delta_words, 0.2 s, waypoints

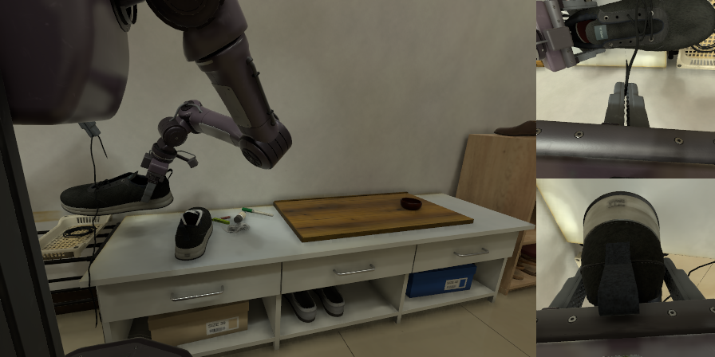R -365 240 752, -47 87 12, 25 26 -93, 81. L -491 63 727, 26 90 35, -96 27 4, 3. Base. Camera 808, 1 25 97, 100 -2 0

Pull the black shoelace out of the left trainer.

R near 1 cw 1 close 10 L left 5 up 16 near 1 tipaway 2 ccw 4 open 2 B500500500
